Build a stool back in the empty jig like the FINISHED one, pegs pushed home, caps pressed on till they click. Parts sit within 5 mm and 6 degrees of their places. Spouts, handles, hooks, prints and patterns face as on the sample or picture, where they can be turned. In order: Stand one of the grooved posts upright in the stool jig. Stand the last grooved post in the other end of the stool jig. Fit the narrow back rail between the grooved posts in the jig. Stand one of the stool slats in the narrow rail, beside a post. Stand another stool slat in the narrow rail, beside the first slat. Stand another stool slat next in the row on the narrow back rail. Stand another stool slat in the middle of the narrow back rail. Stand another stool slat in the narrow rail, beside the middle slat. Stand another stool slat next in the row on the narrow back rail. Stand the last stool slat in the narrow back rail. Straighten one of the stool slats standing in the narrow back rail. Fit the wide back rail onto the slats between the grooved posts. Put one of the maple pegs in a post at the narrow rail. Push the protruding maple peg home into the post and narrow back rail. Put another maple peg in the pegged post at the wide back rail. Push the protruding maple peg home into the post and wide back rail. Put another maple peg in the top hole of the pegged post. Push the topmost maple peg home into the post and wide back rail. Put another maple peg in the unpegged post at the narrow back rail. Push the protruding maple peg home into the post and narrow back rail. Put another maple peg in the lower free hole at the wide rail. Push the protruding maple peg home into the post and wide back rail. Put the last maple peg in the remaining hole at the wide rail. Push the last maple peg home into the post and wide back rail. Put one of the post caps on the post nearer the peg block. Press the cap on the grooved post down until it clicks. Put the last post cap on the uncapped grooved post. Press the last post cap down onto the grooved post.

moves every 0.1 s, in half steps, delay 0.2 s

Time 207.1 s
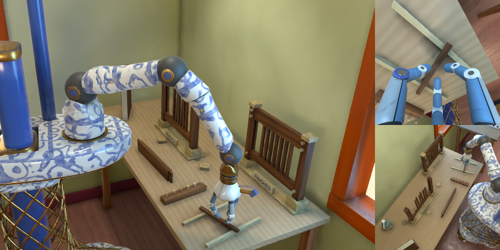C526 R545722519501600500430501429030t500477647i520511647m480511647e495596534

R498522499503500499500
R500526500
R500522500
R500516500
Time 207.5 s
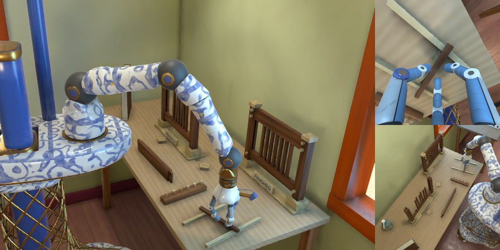C526 R545726519501600502430502429030t500477647i520511647m480511647e495599533

hold
R500502500
Rt500503500i497499500m503498500
Rt500505500i495497500m505497500
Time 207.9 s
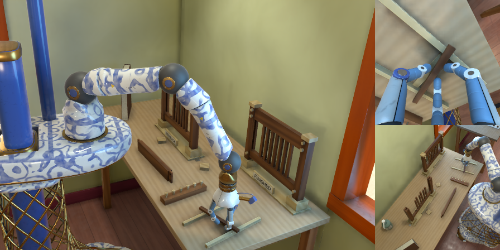C526 R545729519502600502430502429030t500477647i520511647m480511647e496602533

Rt500505500
Rt500505500i495497500m505497500
Rt500501500i495497500m505497500
Ri495497500m501499500
Rt500500499i495496499
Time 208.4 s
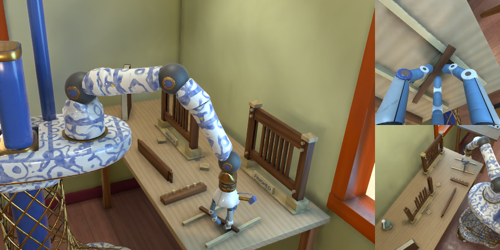C526 R545729519502600502430502429021t500481647i516509647m485509647e496602533

Ri494496499
Rt500502499i498498499m502498499
Rt500507498i496497497m507496497
Rt500510496i493494495m511494495
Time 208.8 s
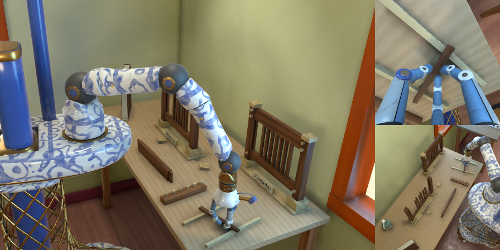C526 R545729519502600502430502429017t500480647i511507647m486508647e496602533

Rt500511495i491493494m511493494
Ri492492495m506493496
Ri495492496m502493498
Rt500510496
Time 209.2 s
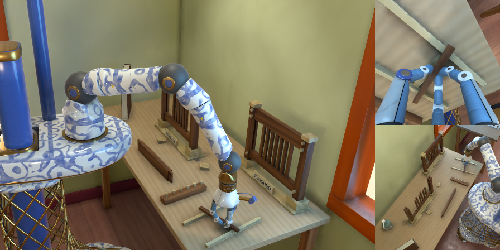C526 R545729519502600502430502429010t500482647i507507645m493507645e496602533

Ri493493495m506494496
hold
R500498500
R500484500
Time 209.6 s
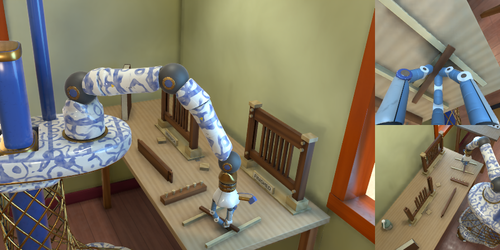C526 R545729519502600502430502429009t500481647i507506645m493506645e496602533

R501470503501500498500
R500460518503498495500
R499452538504496491500
R499448564504494487500
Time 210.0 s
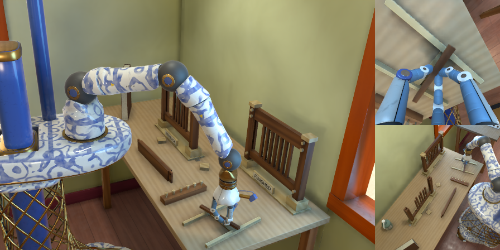C526 R545725519502600502430503429009t500481647i506506645m493507645e495599533

R500450585505494480500
R499454596507492477500
R499454596507492477500
R495456596507492477500
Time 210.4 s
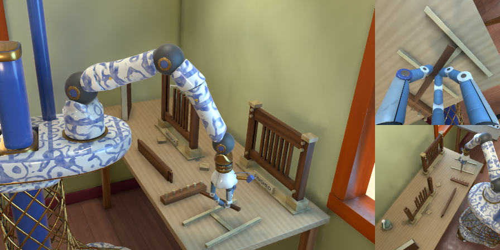C526 R546715532513599505434513426009t500481647i506506645m493507645e491586537

R488458597507490477500
R479460597506488479500
R471464595506486479500
R465466592505486480500
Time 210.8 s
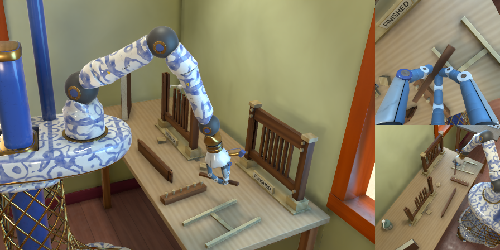C526 R545705554530595511443527423009t500481647i506506645m493507645e486575542

R461466592505486480500e480470530
R456466592504484479500
R453468590503484481500
R450470587503486481500
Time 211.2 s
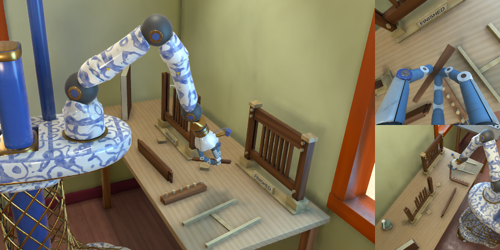C526 R538697575544588517456538419009t500481647i506506645m493507645e482567548

R449470589501484480500
R446472587501484480500
R444472586501486480500
R444472586498486481500
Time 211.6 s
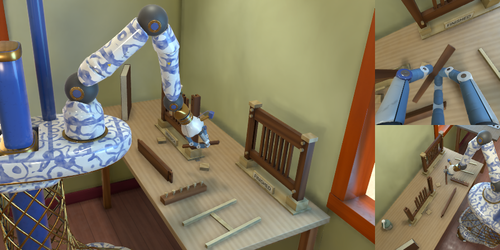C526 R528690595554581524472544415009t500481647i506506645m493507645e478562559

R444472586498484481500
R442474585499486479500
R440474584499486479500
R438474583496486480500e467500575
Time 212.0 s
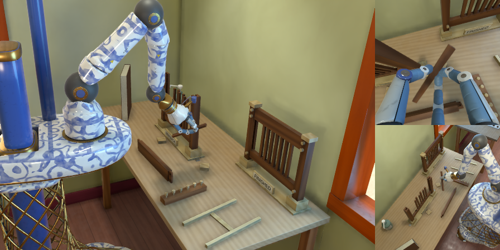C526 R516683614562572530489546412009t500481647i506506645m493507645e474560573

R438474583496486480500e463502575
R438476583496486480500
R440476584497488479500
R441476587497488479500
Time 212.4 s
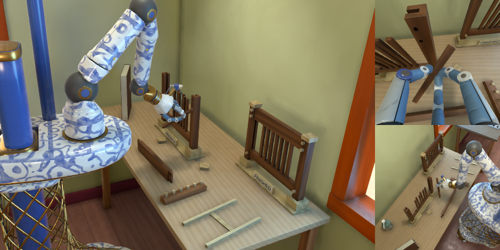C526 R503677633569563535505545411009t500481647i506506645m493507645e467560589

R441476587495488478500
R443476588495488475500
R445478589495488475500
R446480591495486473500
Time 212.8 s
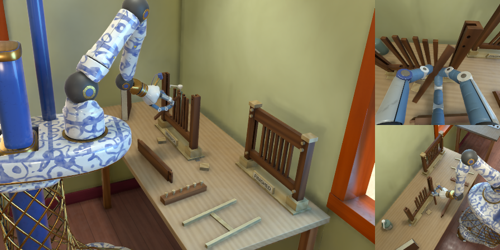C526 R490672652575552540520540410009t500481647i506506645m493507645e459563603

R448482590495486470500
R455486591493488470500
R463492593494488468500
R480500586495488466500
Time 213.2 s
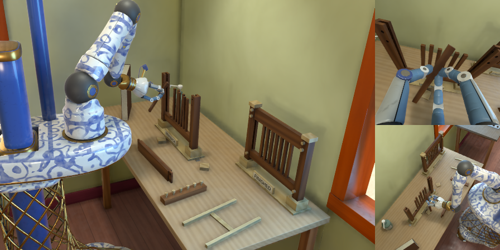C526 R478667673580539545536529411009t500481647i506506645m493507645e450569617

R501510574495488466500
R534526557493490465500
R559540543494490463500
R567546531495490469500
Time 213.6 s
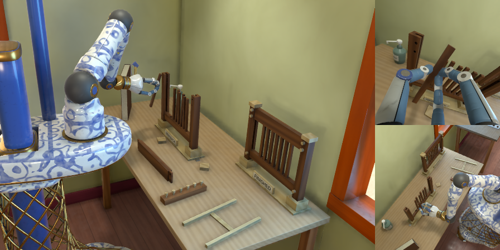C526 R474666691584521550548514413009t500481647i506506645m493507645e442581629

R560546523497492474500
R541540512497496483500
R521530502
R510516498
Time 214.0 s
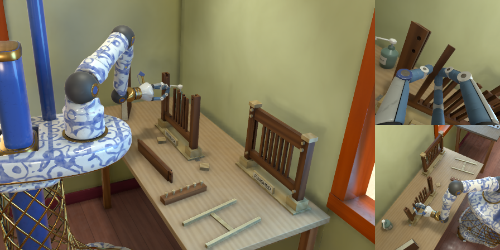C526 R487675699584503554554497416009t500481647i506506645m493507645e443598636

R505504498500500500500
hold
hold
hold
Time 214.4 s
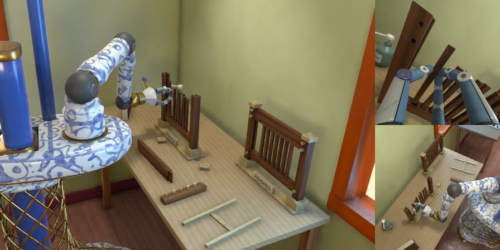C526 R489679700584500554554495416009t500481647i506506645m493507645e444603637

R504504497501500498500
R506506496
R506508496
R503508499
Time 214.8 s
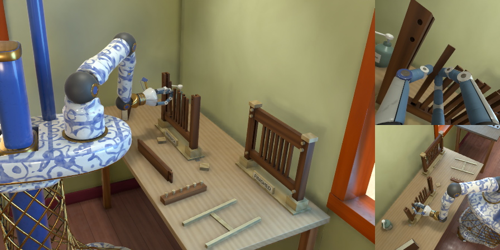C526 R490680699584500554554495416009t500481647i506506645m493507645e444604637

R500508500
R500508500
R500510500
R500514500
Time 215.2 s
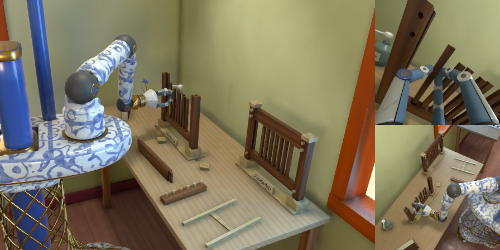C526 R490681699584500554554495416009t500481647i506506645m493507645e444605637

R498516499
R501514498
R501508498
hold
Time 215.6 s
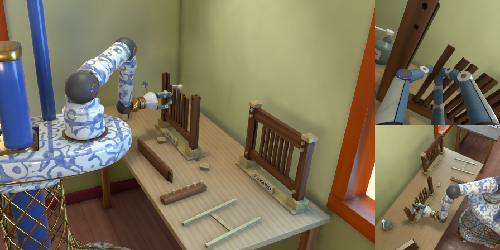C526 R490684699584500554554495416009t500481647i506506645m493507645e444608638

R500500500
hold
hold
hold
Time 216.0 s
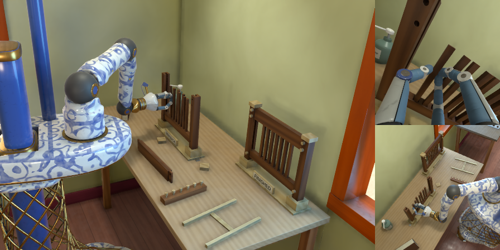C526 R490685699584500554554495416009t500481647i506506645m493507645e444609638

Rt500509496i494494496m505495496
Rt500504498i497497498m502498498
Rt500499500i501500500m499500500
Rt500499500m499500500
Rt500499500i502501500m498501500
Rt500498500i502501500m498501500
Rt500496500i504502500m496502500
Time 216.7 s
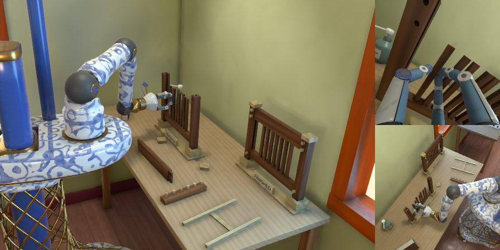C526 R490685699584500554554495416012t500479647i507507645m492507645e444609638

Rt500495499i509504501m492503501
Rt500498499i509503501m492503501
Rt500501500i508502502m493502502
Rt500503500i505501501
Rm497501501
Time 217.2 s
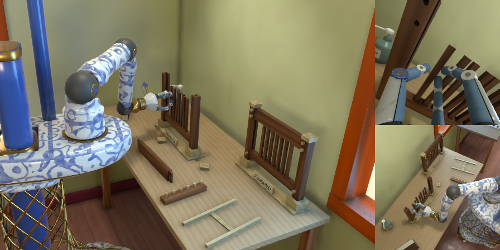C526 R490685699584500554554495416024t500475647i514510646m486510645e444609638

hold
hold
R491500496
R481500488
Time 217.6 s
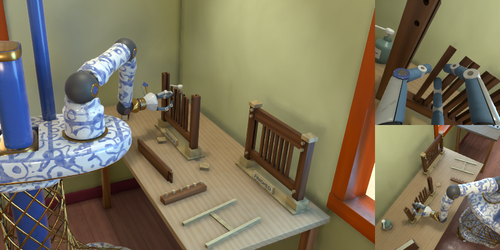C526 R490685699584500554554495416028t500477647i519511647m482511646e444609638

R477498484498500499500
R477494484496496498500
R481488479491488500500
R488480474484482501500t500499500i502501500m499500500
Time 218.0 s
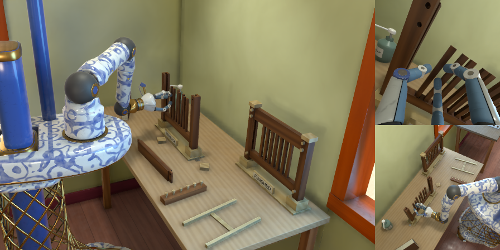C526 R487685697584500554554494416029t500478647i519511647m481511647e443608638

R495474470480478499500
R496472471477474497500
R500472473476472499500
R502472474476472499500
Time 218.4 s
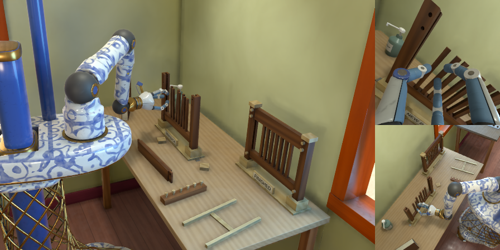C526 R484682692577506564564485425030t500477647i520512647m480511647e444598636

R502470479476476499500
R502470483473478500500
R502472487470480503500
R503474490467484504500
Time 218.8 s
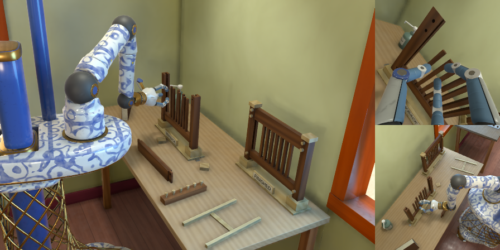C526 R483676687562518576578473443031t500477647i521512647m480511647e445583629

R503474495466486505500
R503474499466486505500
R502476501466488505500
R503478504465490507500
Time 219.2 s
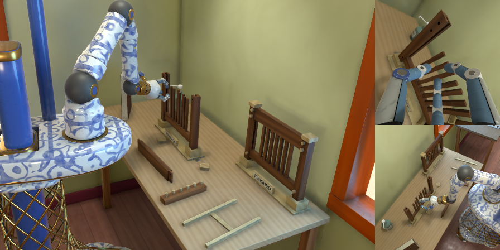C526 R483671685551538577585463462031t500477647i521512647m480511647e444568618

R503478508466492510500
R503480508466492510500
R503482508466490510500
R504482509465490512500
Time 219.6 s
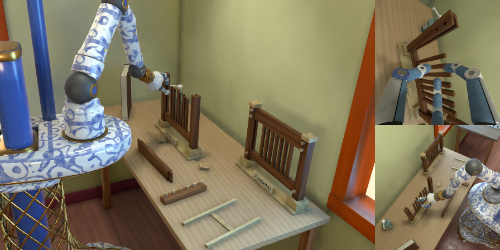C526 R484666686543559568589460479031t500477647i521512647m480511647e440557608

R506482510465488512500
R508484511465488512500
R511488510468488511500
R513490509468486511500
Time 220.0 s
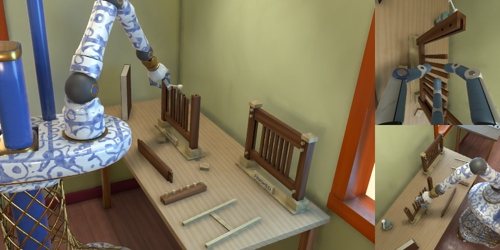C526 R484663688532578554593464496031t500477647i521512647m480511647e436554606

R517490506468484511500
R521492506470484512500
R525496508470484512500e543538526
R530498506470482512500e546546529
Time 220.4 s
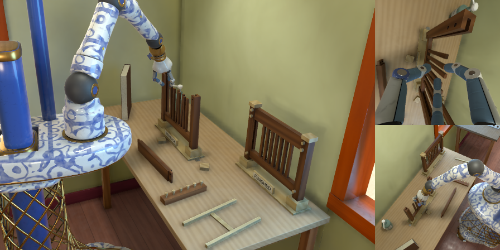C526 R487660689522590538595472512031t500477647i521512647m480511647e439558609

R538502504471482513500
R543508504472480511500
R541512503476482508500
R535512502480484508500
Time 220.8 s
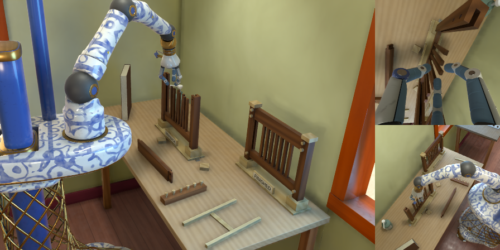C526 R493660690508598516594487531031t500477647i521512647m480511647e448568616

R522512500487490507500
R513514500494496504500
R504510500497498501500
hold
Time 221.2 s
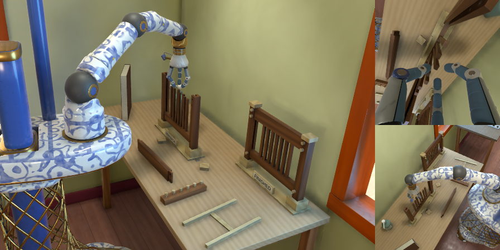C526 R501663690501600502590499543031t500477647i521512647m480511647e456582622

hold
hold
hold
R502506501
R502514501
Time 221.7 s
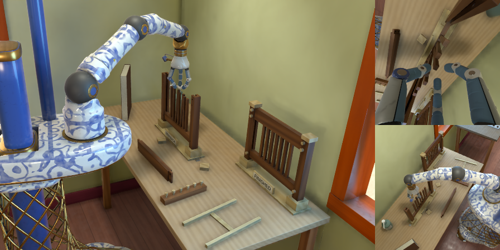C526 R501664690500600500590500544031t500477647i521512647m480511647e457584623

R499520502
R500522500
R500520500
R500514500
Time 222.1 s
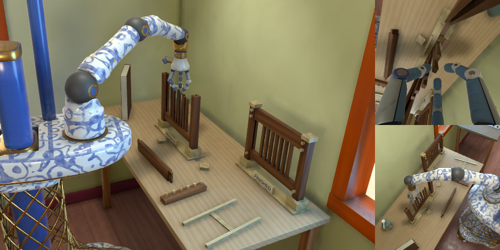C526 R501668690500600500590500544031t500477647i521512647m480511647e457585624

R500508500
hold
hold
Rt500503500i498498500m502499500
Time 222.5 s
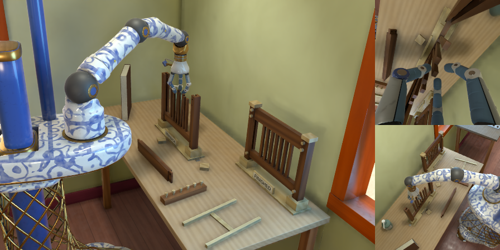C526 R501670690500600500590500544031t500477647i521512647m480511647e458587624

Rt500505500i496497500m504498500
Rt500505500
Rt500505500i496498500m504497500
Rt500505500i495498500m504497500
Rt500505500i496498500m504497500
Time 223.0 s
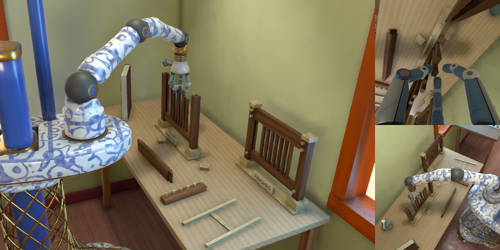C526 R501670690500600500590500544023t500481647i518510647m483510647e458587624

Rt500505500i495497500m505498500
Rt500505500i495497500m505498500
Rt500505500m505498500
Rt500502499i496498498m504498498
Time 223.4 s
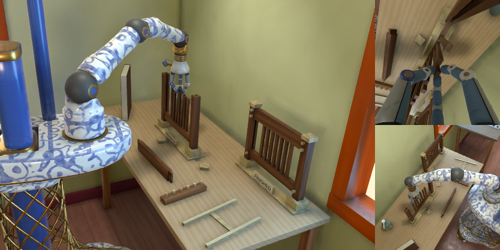C526 R501670690500600500590500544013t500487647i513508647m487507647e458587624

Rt500505497i492495495m508495495
Rt500508495i488493492m512493492
R498500499
R495498497i490494494m511494494
R491498496m510494494
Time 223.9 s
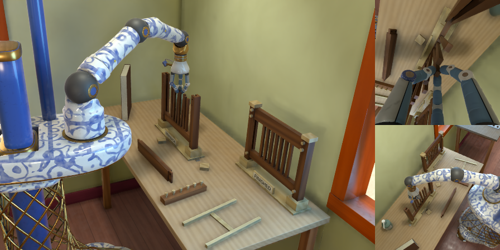C526 R501670690500600500590500544010t500488647i512507647m489506647e458587624

R489498495
R491500496t500506497i492495496m508496496
R495500497t500502499i497498499m503498499
Rt500499500i500501500m499500500
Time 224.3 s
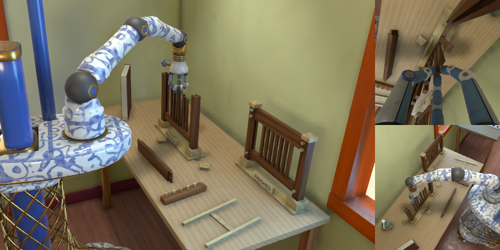C526 R500670689500600500590500544010t500488646i512507646m489506646e457584624

Rt500499500i501501500m499501500
Rt500498500i502501500m498501500
Rt500498500i502501500m498501500
Rt500494500i505503500m495503500
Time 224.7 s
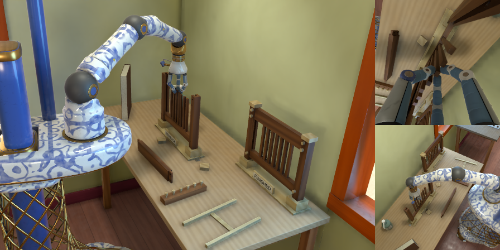C526 R499670689500600500590499544013t500486647i513508647m488507647e456584623

Rt500494500m495503500
Ri503502500
hold
hold
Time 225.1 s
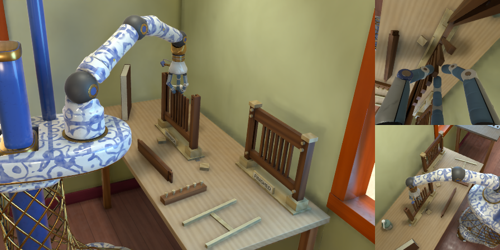C526 R499670689500600500590500544022t500481647i517510647m484509647e456584623

hold
hold
hold
hold
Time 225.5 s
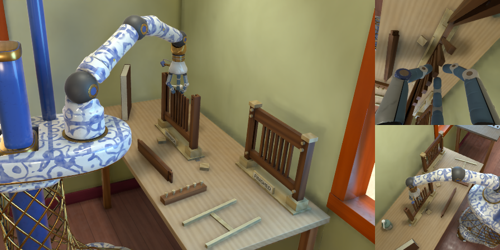C526 R499670689500600500590500544025t500479647i518511647m482510647e456584623

hold
hold
hold
hold
